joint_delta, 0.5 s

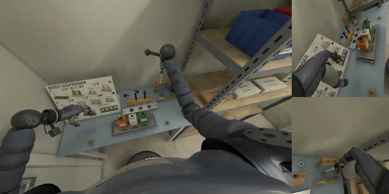R joints 38 12 -14 99 -4 -105 37, 610 -253 296, 1 0 -100, 86 -50 1, 1, tips 15 36 124, 16 59 125, 7 45 63, -10 43 56, -22 42 51. L joints -4 44 5 125 63 -79 -21, 410 274 216, 0 0 -100, -71 71 0, 62, tips 15 -8 125, 24 -85 125, 6 -85 125, -10 -40 66, -21 -39 60. Torso joints 898. Base. Camera 120 -17 739, 56 -13 -82, -23 -97 0

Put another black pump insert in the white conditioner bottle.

R449504378678574427515499t501513496i502488496m500500500r500500500l500500500 L498499500498499502497499t500500500i500499500m500500500r500500499l500500500 T502
